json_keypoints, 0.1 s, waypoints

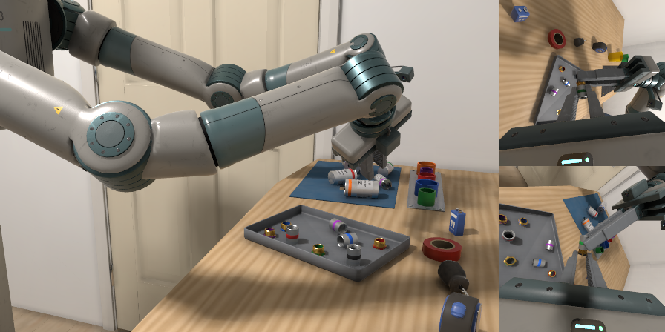R 810 10 143, 10 76 -64, 67 42 61, 21. L 788 37 163, -1 -76 -65, 5 -65 76, 22. Camera 750 -861 376, -18 95 -27, 98 19 0
{"right": {"points": [797.8, -80.9, 219.7, 796.5, 1.6, 130.3, 824.1, 19.0, 155.4]}, "left": {"points": [789.5, 128.0, 241.4, 788.7, 23.3, 179.1, 786.8, 50.5, 147.5]}}

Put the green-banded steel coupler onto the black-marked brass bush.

{"right": {"points": [796.9, -79.6, 220.4, 802.2, 7.5, 137.4, 815.9, 16.1, 149.8]}, "left": {"points": [788.5, 107.2, 261.0, 786.7, 27.4, 170.8, 789.8, 43.2, 158.9]}}
